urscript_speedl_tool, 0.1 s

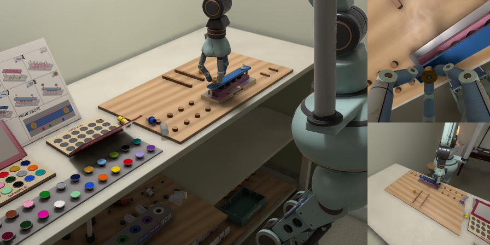R 97 690 1498, 0 100 0, 97 0 -25, 22, tips 0 -18 146, 16 10 146, -16 10 146. Base. Camera 779, -1 50 87, 100 1 0

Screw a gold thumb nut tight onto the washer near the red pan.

speedl(in_tool([0.001, 0.000, -0.005, 0.00, 0.00, -0.21]), a=5)
rq_move(243)
set_thumb([0.000, -0.038, 0.017])
set_index([0.042, 0.017, 0.021])
set_middle([-0.042, 0.026, 0.025])
set_base([0.000, 0.000, 0.00])
